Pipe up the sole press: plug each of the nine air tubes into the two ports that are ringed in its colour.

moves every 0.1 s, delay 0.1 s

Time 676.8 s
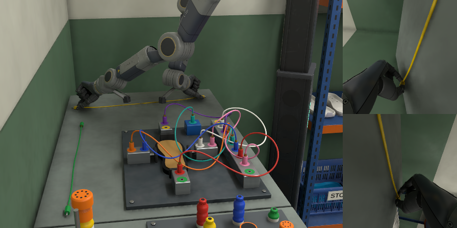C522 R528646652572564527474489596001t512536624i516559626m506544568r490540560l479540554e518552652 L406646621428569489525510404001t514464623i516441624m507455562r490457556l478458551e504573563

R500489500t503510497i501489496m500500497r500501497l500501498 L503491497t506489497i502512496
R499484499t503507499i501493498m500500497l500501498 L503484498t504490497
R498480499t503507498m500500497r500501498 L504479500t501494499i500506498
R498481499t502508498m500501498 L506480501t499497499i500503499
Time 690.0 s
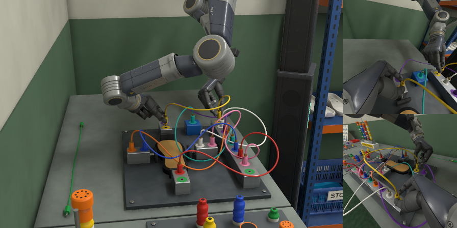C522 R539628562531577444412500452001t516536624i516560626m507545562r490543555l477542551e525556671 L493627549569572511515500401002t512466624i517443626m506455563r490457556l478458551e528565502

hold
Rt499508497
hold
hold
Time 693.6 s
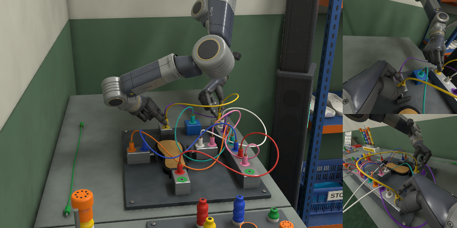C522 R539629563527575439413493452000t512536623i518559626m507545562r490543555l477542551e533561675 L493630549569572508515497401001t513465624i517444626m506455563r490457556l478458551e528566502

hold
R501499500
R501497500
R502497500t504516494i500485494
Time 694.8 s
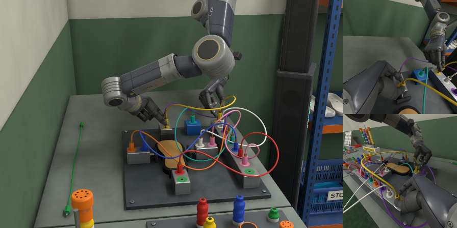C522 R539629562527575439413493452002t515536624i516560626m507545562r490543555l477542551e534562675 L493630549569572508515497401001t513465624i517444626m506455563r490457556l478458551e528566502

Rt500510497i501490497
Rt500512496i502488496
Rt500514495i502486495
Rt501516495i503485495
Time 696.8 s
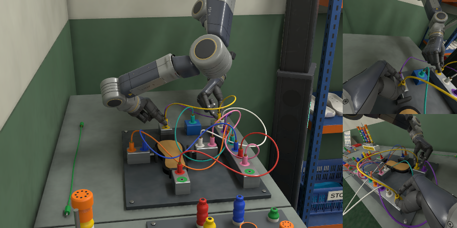C522 R538630563534571439412501452000t513537624i516558625m507545562r490543555l477542551e534561676 L493630549571570507515495401001t514465624i516444626m506455563r490457556l478458551e526566503

hold
hold
hold
hold
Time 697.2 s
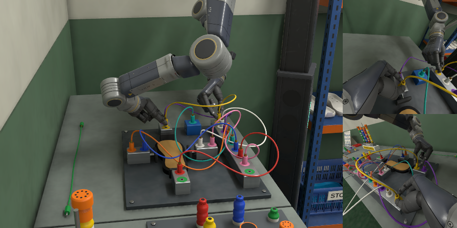C522 R538630563534571439412501452000t513537624i516558625m507545562r490543555l477542551e534561676 L493630549571570507515494401001t515465624i516444626m506455563r490457556l478458551e526566503

Lt504468485
Rt506534482i506468482 Lt504465482i507535480
R500504500t506535482i506467482 L502504498t504464481
R500505500 L502505497i507536479
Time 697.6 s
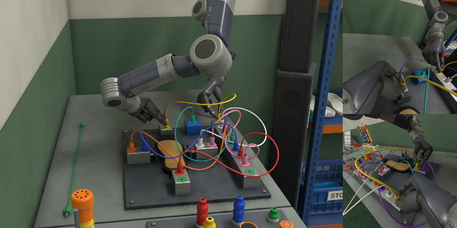C522 R538630563534571439412501452000t513537623i516558625m507545562r490543555l477542551e534561676 L493630549571570507515494401001t514465624i516444626m506455563r490457556l478458551e526566503

R500506500i506466481 L501505497i507536479
L501506498
hold
L502505498
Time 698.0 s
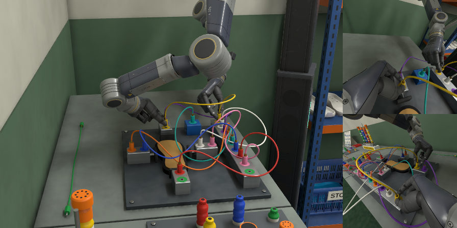C522 R539630563535571439412501452000t513537623i517558625m507545562r490543555l477542551e534562676 L493631549571570507515495401000t514464624i517443626m506455563r490457556l478458551e526566503

hold
hold
R500506500 L503506498
R499507500t506536481 L503506497t505464481i507537478
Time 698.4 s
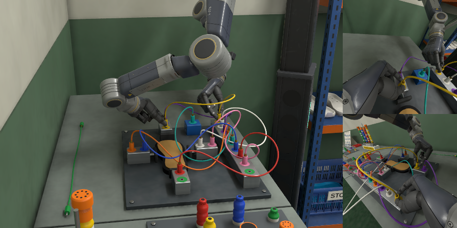C522 R538631563535571439412501452000t513537623i517558625m507545562r490543555l477542551e535562676 L493631549571570507515495401000t514464624i517443626m506455563r490457556l478458551e526566503

Ri506465480 L503506497
R500507500 L503507497
R500507499
Lt506464482i507538477
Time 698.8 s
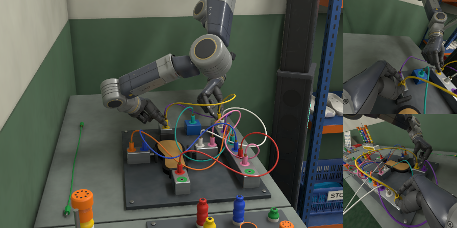C522 R538631563535571438412501452000t513537623i517558625m507545562r490543555l477542551e535562676 L493631549571570507515495401000t513464623i517444626m506455563r490457556l478458551e526566503

hold
hold
hold
hold
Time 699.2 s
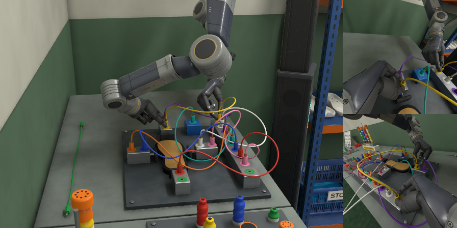C522 R538631563535571439412501452000t514537623i517558625m507545562r490543555l477542551e535562676 L493632549571570507516495401000t513464624i517444626m506455563r490457556l478458551e526566503

hold
R500507500
R500508501
hold
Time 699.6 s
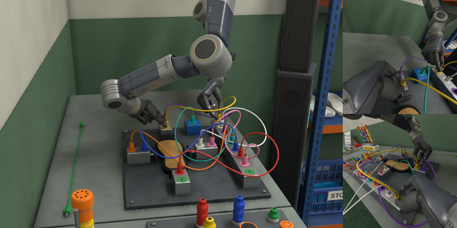C522 R538631563535571439412501452000t514537623i517558625m507545562r490543555l477542551e535562676 L493632549571570507516495401000t513464624i517444626m506455563r490457556l478458551e526566503

R500508500t506535481i506464479
Lt508464481
hold
hold
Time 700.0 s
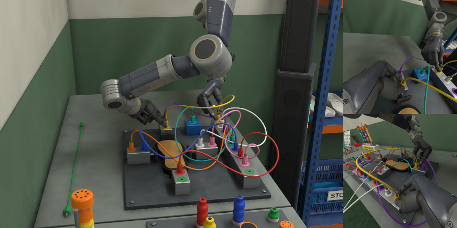C522 R538632563534571439412501452000t514537623i517558625m507545562r490543555l477542551e535563677 L493632549571570507516495401000t513464623i517444626m506455563r490457556l478458551e526566503

hold
hold
hold
hold
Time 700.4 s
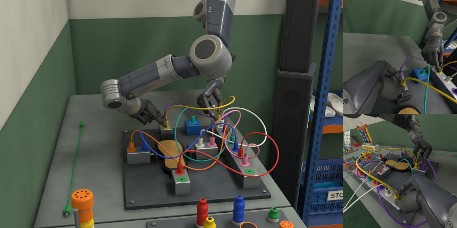C522 R538632563534571439412501452000t514537623i517558625m507545562r490543555l477542551e535563676 L493632549571570507515495401000t513464623i517444626m506455563r490457556l478458551e526566503

hold
R501503500t505530485i505469483 L502502499t507469485i506533482
R501502500500500500500t502513496i502486495 L502501501t503486495i502515494
R501501500t500499500i500501500 L502500501t500501500i500499500
R500499501t500498500i500502500 L500498500t500501500i500498500
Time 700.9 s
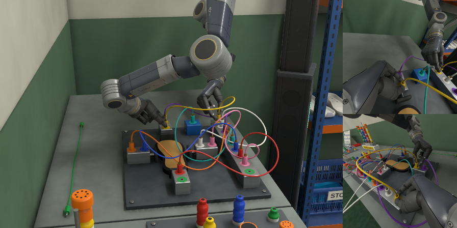C522 R538632563535571439412501452000t514537624i517558625m507545562r490543555l477542551e536563677 L493631549571570507515494401001t513465624i517444626m506455563r490457556l478458551e526566503

R497492507t500498500i499503500 L494491499t500502500i499497500
R495484513t500497500i499503500 L487483499t501503500i500497500
R494476514t500494500i499504500m500499504r500499504l501498503 L486475499t501506500i499493499m500502503r500502503l501502502e488490493
R495470511i499503500m500498507r500499503l500499503 L490470500t502504500m500503505r500501503l500501502e492489491
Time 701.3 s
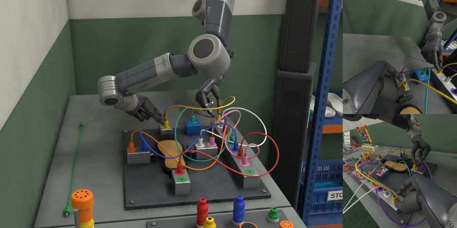C522 R537628566534571439412501452005t514534624i517562626m507545562r490543555l477542551e534559680 L490628548571570507515494401005t513467624i516440626m506455563r490457556l478458551e524565502

R498465506m500499508r500498507l501499504 L495466499i499496499m500501507r500502507l500501504e498490490
R502463502t501499501i499501500m500500505r500499504l501498504 L500463499t501501501i499499500m500500505r500500504l500501503
R502462500m500501504r500500504e477469498 L502461500m500500504r500501503l501502504
R502464500m500500502r500500502l501499504 L502464501m500500502r500500502l501501503
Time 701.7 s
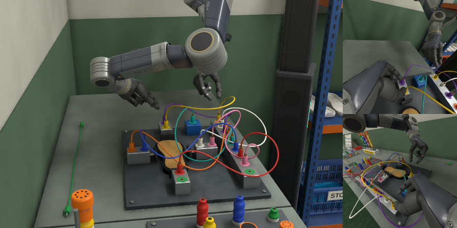C522 R535614569534571439412501452011t514528624i516565626m507543570r490541562l478540555e525547682 L487613548570571507515494401011t514471624i516434625m506457569r490459562l478460555e524560498

R502477500m500500502r500500502l500500502 L501478501500500499500m500500502r500500502l501501504
R501492500m500500502r500500502l500500502 Lm500500502r500500502l501500502
Rr500500502 L502499501r500500502l500500502
Lm500499502l500500501
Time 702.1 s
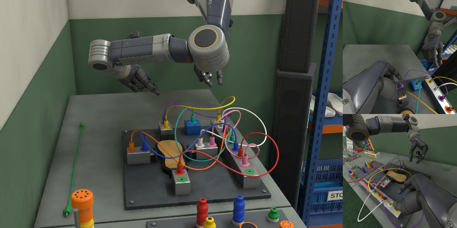C522 R535603568535571439412501452011t515529625i515565626m507544573r490541564l478539558e519539681 L487603548571570507515494401011t514472625i515434626m506458572r490459564l479461559e524558496

Rr500499501 Lr500501501
hold
L501501501
hold
hold
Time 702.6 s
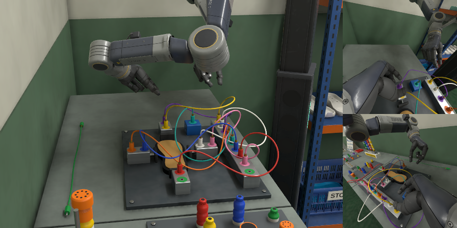C522 R535603568535571439412501452011t515529625i515565626m507544574r490540566l478539559e519539681 L487603548571570507515494401012t514472625i515434625m506457574r490460566l478461560e524559496

hold
B500501503
B499505513
B497511528
B495516542
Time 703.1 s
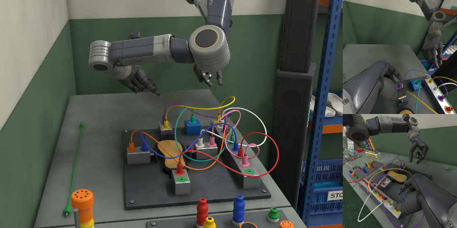C522 R535603567536571439414501450011t515529625i515565626m507544574r490540566l478539559e515539677 L488603545571570508518494402012t514472625i515434625m506457574r490460566l478461560e528559491

B493520553
B492524562
B491526568
B491527572
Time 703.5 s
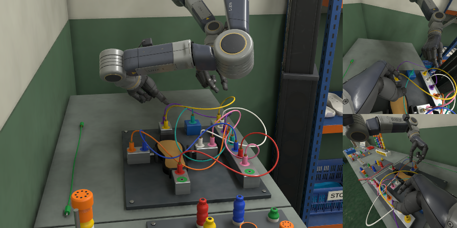C522 R539604552544571445422501438011t515529625i515565626m507544574r490540566l478539559e505539660 L495603524569570519532494405012t514472625i515434625m506457574r490460566l478461560e541559478

B490527572
B491526570
B492524565
B493521557
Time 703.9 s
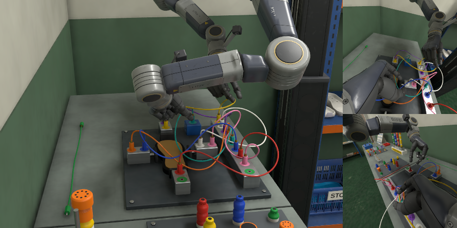C522 R549604531555571457437501422011t515529625i515565626m507544574r490540566l478539559e491539630 L512604494563570533552494415012t514472625i515434625m506457574r490460566l478461560e567559460

B494518545
B496513533
B498507519
hold
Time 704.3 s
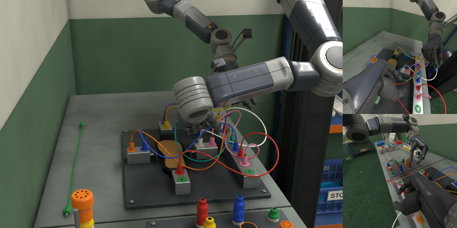C522 R558604518561571466450501414011t515529625i515565626m507544574r490540566l478539559e486539608 L528604476557570543564494424012t514472625i515434625m506457574r490460566l478461560e587559451

hold
hold
hold
hold
